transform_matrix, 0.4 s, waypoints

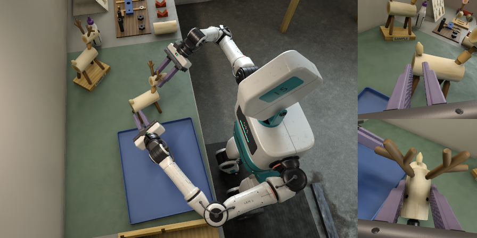R 447 -330 224, 75 27 -60, 33 -94 -1, 43. L 561 -203 173, 20 -91 -37, -85 -35 39, 19. Base. Camera 510 427 1324, -9 -44 -89, -97 23 -1
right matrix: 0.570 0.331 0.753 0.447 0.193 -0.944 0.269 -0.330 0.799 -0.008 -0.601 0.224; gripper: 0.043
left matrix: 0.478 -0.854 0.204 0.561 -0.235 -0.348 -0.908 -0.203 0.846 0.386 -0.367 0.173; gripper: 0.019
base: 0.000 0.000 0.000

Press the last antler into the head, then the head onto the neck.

right matrix: 0.569 0.331 0.752 0.449 0.193 -0.944 0.269 -0.330 0.799 -0.008 -0.601 0.219; gripper: 0.033
